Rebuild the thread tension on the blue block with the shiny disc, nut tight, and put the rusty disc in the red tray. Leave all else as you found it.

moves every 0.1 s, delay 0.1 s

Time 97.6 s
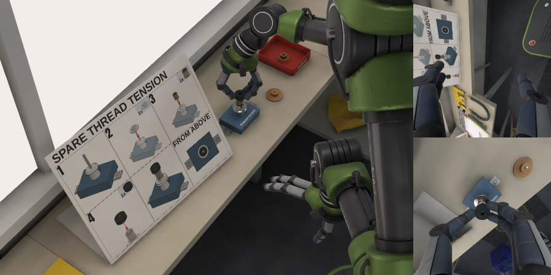C549 R512809557502600499599498513019t500480645i512517646m488517646e606737520 L537787452457582537562557447126t500575645i512426647m488426647e564709357

R501499499500466501500t500497500i500504500m500504500
R501500499500446500500
R500500500499433501500t500499500i500503500m500502500
R500500499499427501500m500502500
R500499499498425501500i500502500
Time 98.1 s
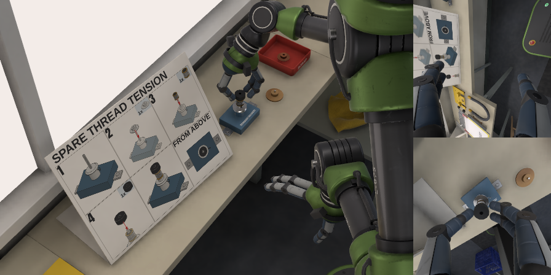C549 R512809557502600501588498547028t500476645i512521646m488521646e602735523 L538787452457582537562557447126t500575645i512426647m488426647e564709357

R501498498498424501500
R501498498498424500500t500499500
R502498498498424500500m500501500
R502498498499425499500
R503498498499425499500
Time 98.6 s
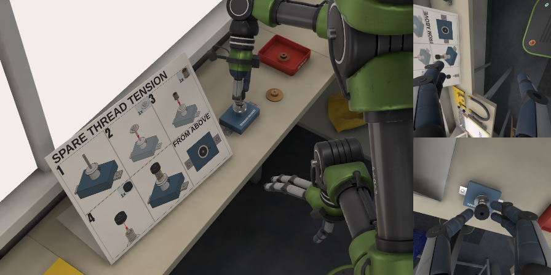C549 R512809557500600501509499600030t500476645i512523647m488523646e587728532 L538787452457582537562557447126t500575645i512426647m488426647e564709357

R504498498499425499500
R504498498499424499500
R505498499499424498500
R504498499500424498500
R504498499500424499500
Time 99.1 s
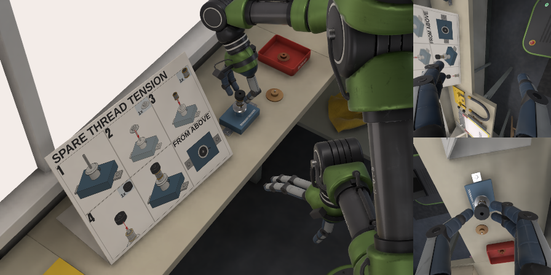C549 R512809557499600500421499562031t500475645i512523647m488523646e573719534 L537787452457582537562557447126t500575645i512426647m488426647e564709357

R503498500501424499500
R503499500501424499500
R503499500501424500500
R503499500501424500500
R503499500501424500500
